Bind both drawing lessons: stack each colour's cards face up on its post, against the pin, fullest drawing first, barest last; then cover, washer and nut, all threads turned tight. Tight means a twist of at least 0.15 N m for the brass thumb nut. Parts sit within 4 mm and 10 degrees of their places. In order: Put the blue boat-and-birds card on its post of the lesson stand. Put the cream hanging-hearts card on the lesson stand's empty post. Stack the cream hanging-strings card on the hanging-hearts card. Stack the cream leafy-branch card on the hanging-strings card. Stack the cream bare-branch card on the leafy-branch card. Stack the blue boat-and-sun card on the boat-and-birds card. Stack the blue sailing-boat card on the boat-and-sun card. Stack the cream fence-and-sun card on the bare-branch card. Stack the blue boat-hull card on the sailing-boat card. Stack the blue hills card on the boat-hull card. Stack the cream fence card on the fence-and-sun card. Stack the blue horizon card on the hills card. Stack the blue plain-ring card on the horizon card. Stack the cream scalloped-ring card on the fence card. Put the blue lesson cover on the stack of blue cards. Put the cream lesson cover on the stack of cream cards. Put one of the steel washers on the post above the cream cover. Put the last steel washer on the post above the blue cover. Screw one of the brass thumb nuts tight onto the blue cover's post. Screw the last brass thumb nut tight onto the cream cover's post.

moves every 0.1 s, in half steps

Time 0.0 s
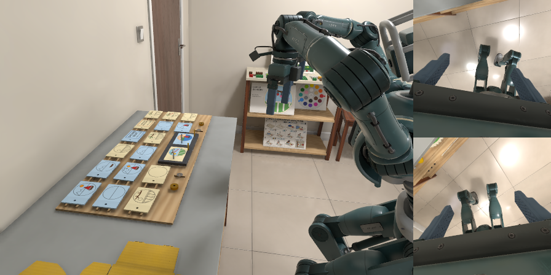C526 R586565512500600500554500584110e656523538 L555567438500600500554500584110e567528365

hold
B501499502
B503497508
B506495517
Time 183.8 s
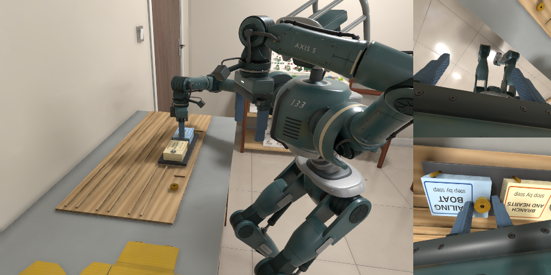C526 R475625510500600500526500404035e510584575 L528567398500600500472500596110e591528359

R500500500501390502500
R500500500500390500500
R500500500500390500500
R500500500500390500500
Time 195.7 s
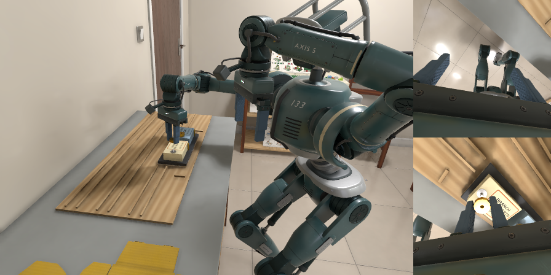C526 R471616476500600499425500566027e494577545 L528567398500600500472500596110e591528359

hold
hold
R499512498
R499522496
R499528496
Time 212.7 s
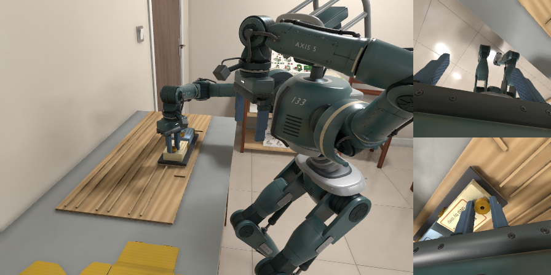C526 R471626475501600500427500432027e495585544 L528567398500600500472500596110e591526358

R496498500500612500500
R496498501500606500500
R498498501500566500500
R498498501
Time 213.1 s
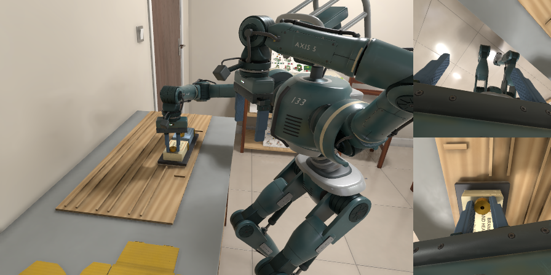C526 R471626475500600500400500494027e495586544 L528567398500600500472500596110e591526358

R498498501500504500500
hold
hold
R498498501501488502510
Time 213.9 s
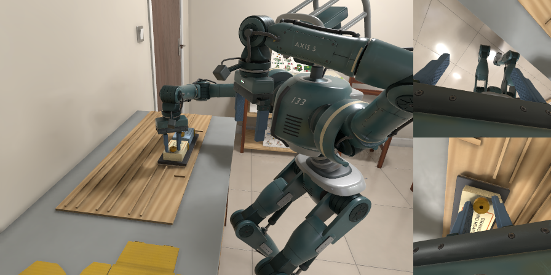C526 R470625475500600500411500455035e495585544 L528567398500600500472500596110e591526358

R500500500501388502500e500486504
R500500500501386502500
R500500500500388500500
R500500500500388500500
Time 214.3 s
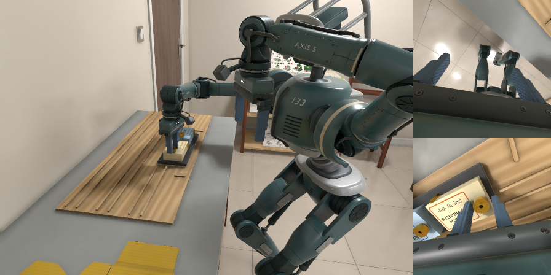C526 R470625475500600500474500404035e495583545 L528567398500600500472500596110e591527358

R500500500500388500500
R500500500501388502500
R500500500501388502500
R500500500500388500500
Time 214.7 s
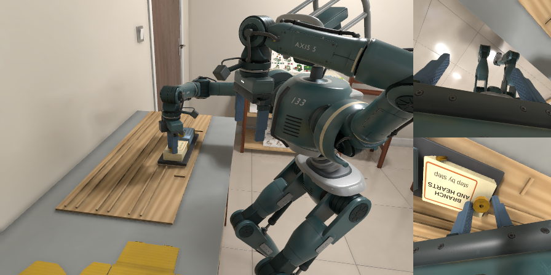C526 R470625475500600500554500416035e494583545 L528567398500600500472500596110e591527358

R500500500500388500500
R500500500500390500500
R500500500500388500500
R500500500500388500500
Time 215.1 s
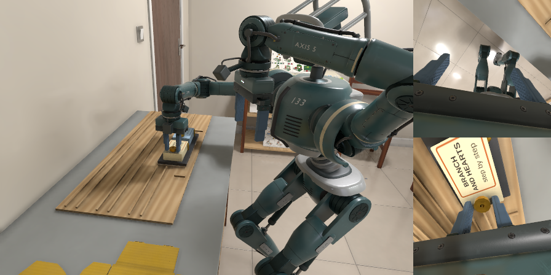C526 R470625475500600500599500483035e494582545 L528567398500600500472500596110e591527358

R500500500500388500500
R500500500500388500500
R500500500500388500500
R500500500500388500500
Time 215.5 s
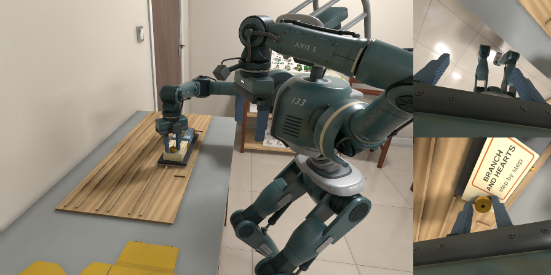C526 R470625475500600500579500562035e494582545 L528567398500600500472500596110e591527358

R500500500500388500500
R500500500500388500500
R500500500500388500500
R500500500500388500500e501492502
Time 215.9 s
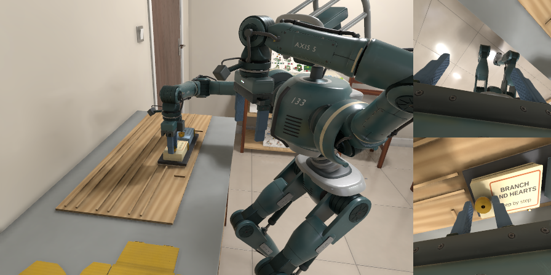C526 R470625475500600500507500600035e494581545 L528567398500600500472500596110e591527358

R500500500500388500500
R501500502501388502500
R501502502500396500500
R500500500500434500500
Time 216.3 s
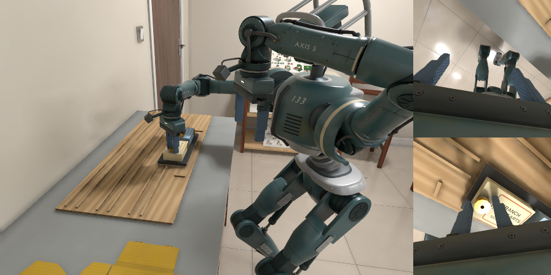C526 R471625475500600500433500574035e495580545 L528567398500600500472500596110e591526358

R499500498500476500500
hold
hold
R500498500500512500465
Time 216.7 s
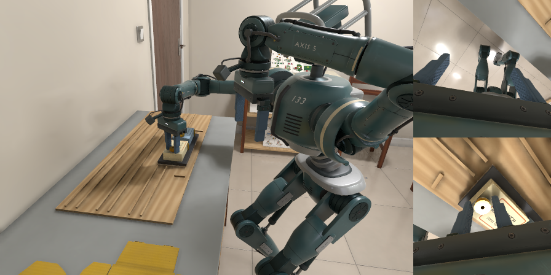C526 R470626475500600500425500566035e494580545 L528567398500600500472500596110e591526358

R500500500500528500500
R500500500500562500500
R502500499500594500500
R502500499500608500500
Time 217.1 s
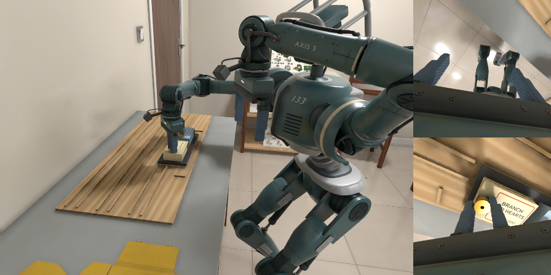C526 R470625475500600500460500592026e495580545 L528567398500600500472500596110e591526358

R502500499499610498500
R502500499499612498500
R501500497500612500500
R503500497498612501500
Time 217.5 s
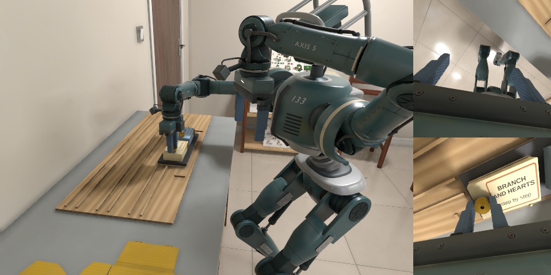C526 R470625476500600500541500591026e495581545 L528567398500600500472500596110e591526358

R503500497498612501500
R500500496497612499500
R500500496497612499500e499500498
R500500496498610501500
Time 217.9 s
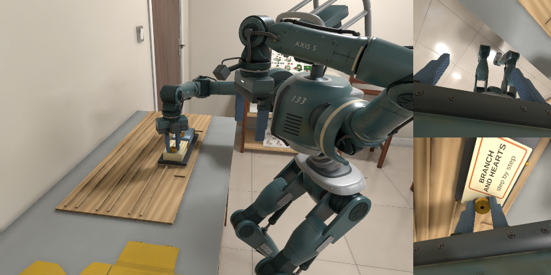C526 R471625476500600500595500531026e495582545 L528567398500600500472500596110e591526358

R500500494498610501500
R500500494498612501500
R498500494498612501500
R498500494498612501500
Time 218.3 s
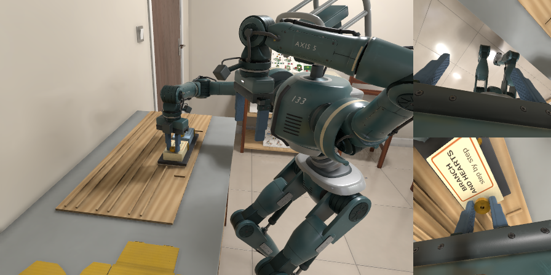C526 R471625476500600500587500451026e495583545 L528567398500600500472500596110e591526358

R496500495498612501500
R499500498499612498500
R499500498497614499500
R499500498497612499500e499500498
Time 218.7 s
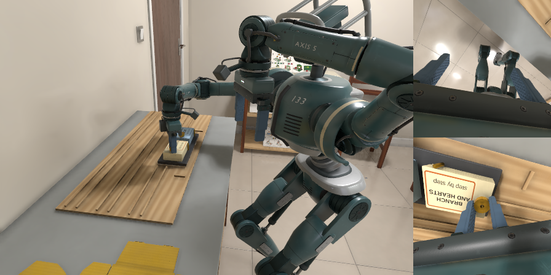C526 R471625475500600500522500402025e495584545 L528567398500600500472500596110e591526358

R499500498497612499500
R499500498497612499500
R499500498497612499500
R499500498498612501500
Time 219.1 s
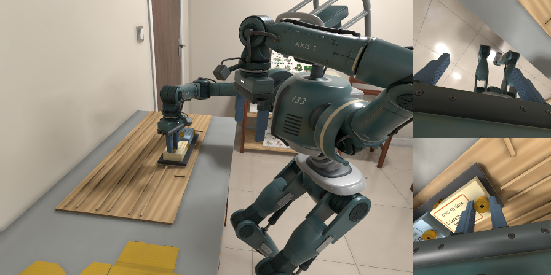C526 R471626475500600500442500418025e495584545 L528567398500600500472500596110e591526358

R499500496498612501500
R499498496498612501500
R499498496498604501500
R499498496498566501500
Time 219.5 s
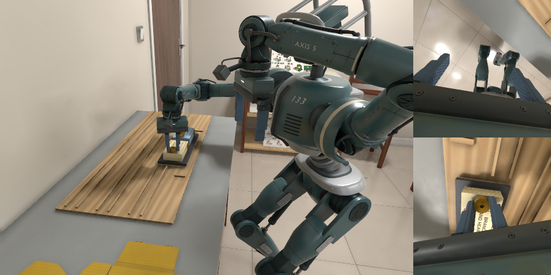C526 R471626476500600500401500486025e495586544 L528567398500600500472500596110e591526358

hold
R499498496498504501500
hold
hold
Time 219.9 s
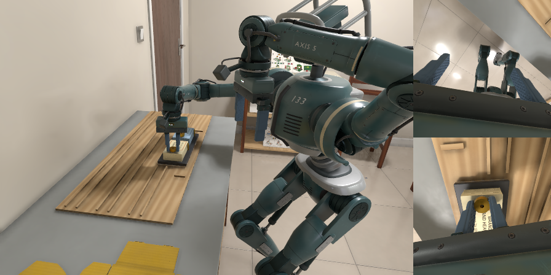C526 R471626476500600500400500497025e495586544 L528567398500600500472500596110e591526358

R499498496498488501510
R499498496498470501500
R499498496498436501500
R500500500500406500500
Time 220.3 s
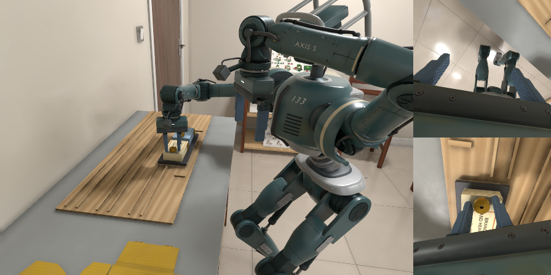C526 R470625475500600500404500473035e495585544 L528567398500600500472500596110e591526358

R501502502500394500500
R501502502501390502500
R500500500501390502500
R500498500500390500500
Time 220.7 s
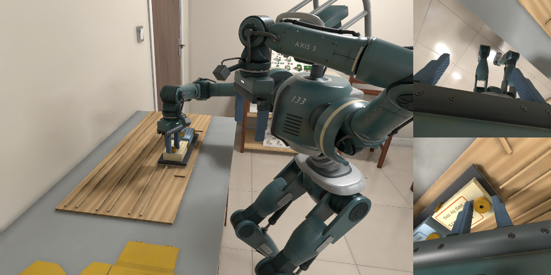C526 R471625475500600500453500412035e495584545 L528567398500600500472500596110e591526358

R500500500500390500500
R498500501501390502500
R500500500501390502500
R500500500500390500500
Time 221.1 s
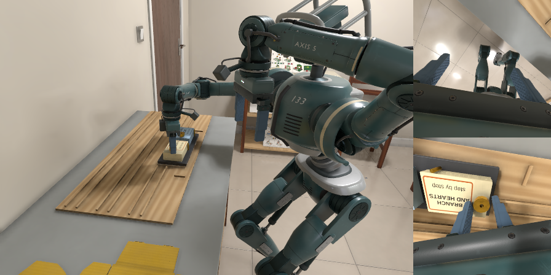C526 R470625475500600500533500405035e495583545 L528567398500600500472500596110e591526358

R500500500500390500500
R500500500500390500500
R500500500500390500500
R500500500500390500500
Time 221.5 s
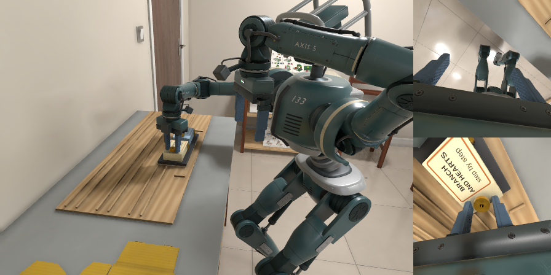C526 R470625475500600500591500459035e495583545 L528567398500600500472500596110e591526358

R500500500500390500500
R500500500500392500500
R500500500500390500500
R500500500500390500500
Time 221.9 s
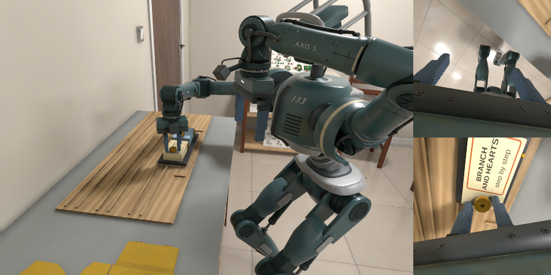C526 R471625475500600500592500539035e495582545 L528567398500600500472500596110e591526358

R500500500498390501500
R500500500498390501500
R500500500501390502500
R500500500501390502500
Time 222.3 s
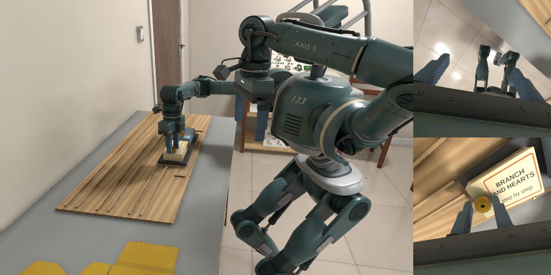C526 R471625475500600500534500594035e495582545 L528567398500600500472500596110e591526358

R500500500500390500500
R498500501500396500500
R500500500500436500500
hold
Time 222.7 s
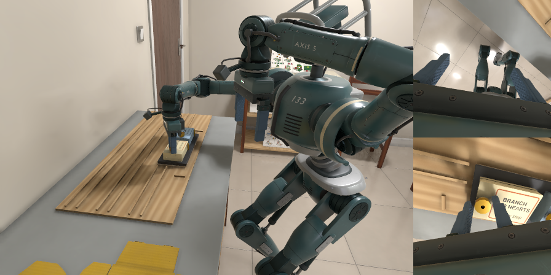C526 R470625475500600499467501595035e495581545 L528567398500600500472500596110e591526358

R500500500500496500500
hold
hold
R500500500500512500465
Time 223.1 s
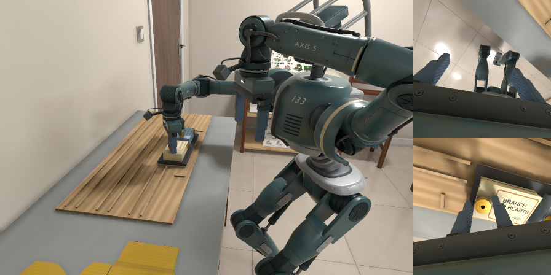C526 R470625475500600499466501594035e495581545 L528567398500600500472500596110e591526358

R500500500500528500500
R500500500502562499500e499496498
R502500499500594500500
R502500499500608500500
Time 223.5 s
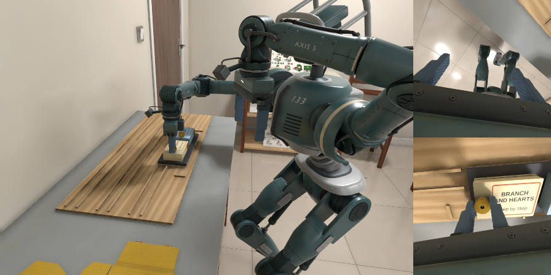C526 R470625475500600500508500600026e495581545 L528567398500600500472500596110e591526358

R501500497499610498500
R503500497499610498500
R503500497500612500500
R500500496500612500500
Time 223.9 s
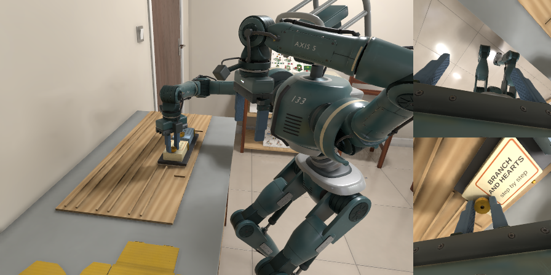C526 R470625476500600500579500562026e495582545 L528567398500600500472500596110e591526358

R500500496498612501500
R500500496498612501500
R500500494498610501500e500500500
R500500494498610501500
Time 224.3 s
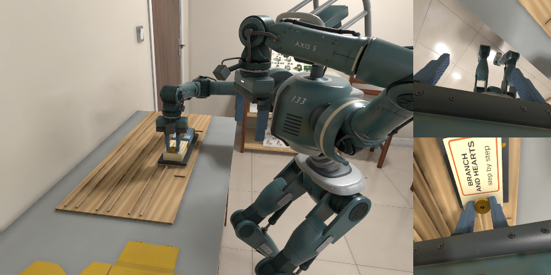C526 R471625476500600501600500494026e495582545 L528567398500600500472500596110e591526358

R498500494498612501500
R498500494498612501500
R497500497498612501500
R499500498498612501500
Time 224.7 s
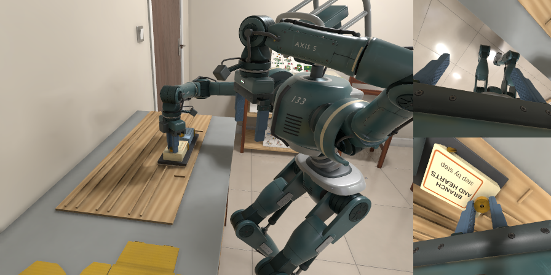C526 R471625475500600500555500416025e495583545 L528567398500600500472500596110e591526358

R499500498498612501500
R499500498500610500500
R499500498500610500500
R499500498498612501500e499500498
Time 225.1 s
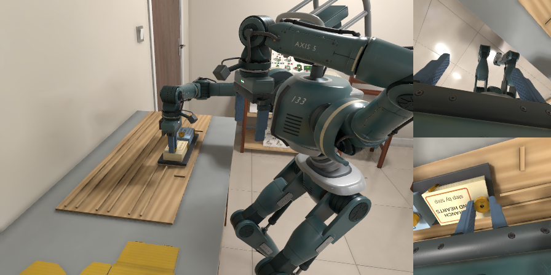C526 R471626475500600500476500403025e495584545 L528567398500600500472500596110e591526358

R499500498498604501500
R499500498497566499500
hold
R499498498500506500500
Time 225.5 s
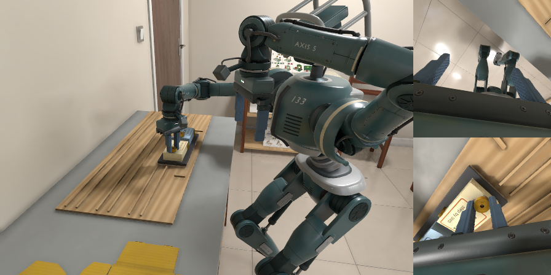C526 R471626475500600500433500426025e495584545 L528567398500600500472500596110e591526358

hold
hold
R499500498500500500515
hold
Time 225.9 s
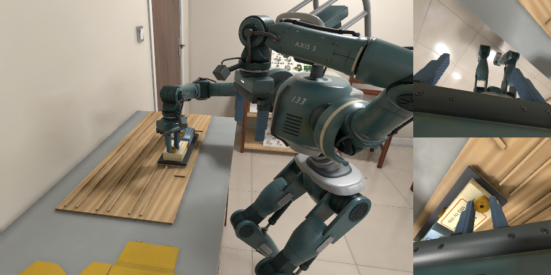C526 R471625475500600500432500426031e495584545 L528567398500600500472500596110e591526358

R499500498
hold
R500496500
R500480500
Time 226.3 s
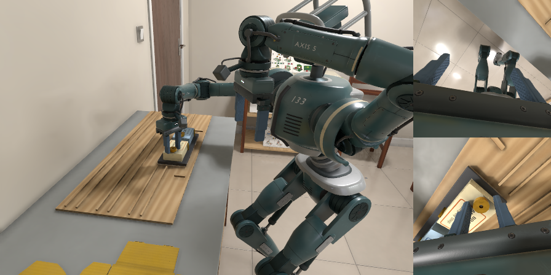C526 R470625475500600500432500426040e495584544 L528567398500600500472500596110e591526358

R502460506e499466509
R504446528e505450530
R507440555e515450552 Le499500498
R510450579e526456571
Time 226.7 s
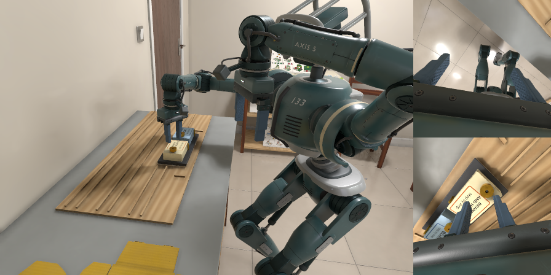C526 R471614481500600500432500426040e496575550 L528566398500600500472500596110e591526358

R514470595
R514482601
R513488606
R513492606500500500500
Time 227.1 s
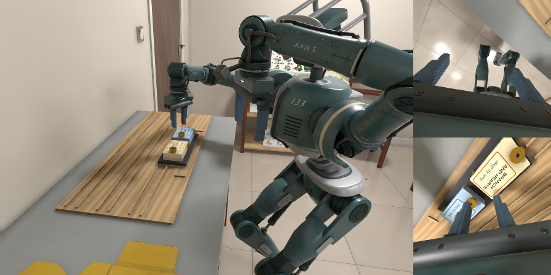C526 R474610502500600500432500426040e505573568 L528567398500600500472500596110e591527358

R513496606
R515498605
R515500603
R512502598
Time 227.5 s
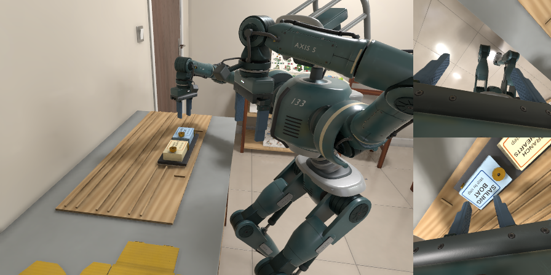C526 R478609525500600500432499426040e519575584 L528567398500600500472500596110e591527358

R511502588e562498547
R507502566
R505504543
R504506522
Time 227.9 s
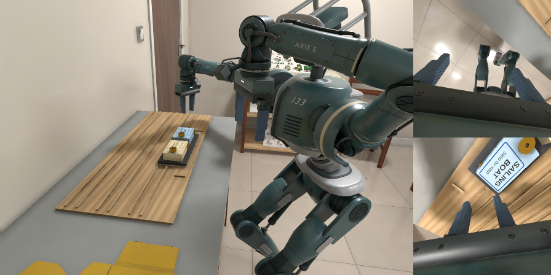C526 R480609540500600500432500426040e529575592 L528567398500600500472500596110e591527358

hold
hold
hold
hold
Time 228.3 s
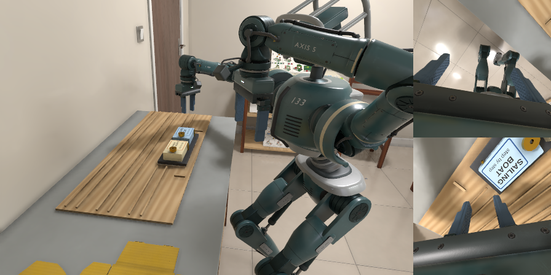C526 R480610541500600500432500426040e530575593 L528567398500600500472500596110e591527358

hold
hold
hold
hold
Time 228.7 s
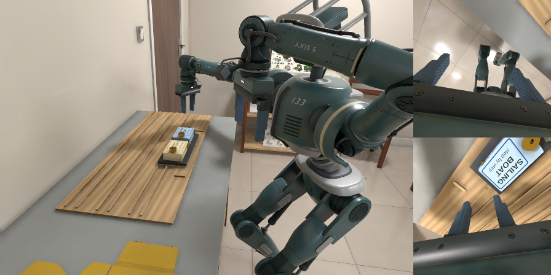C526 R480610541500600500432500426040e530575593 L528567398500600500472500596110e591527358

done
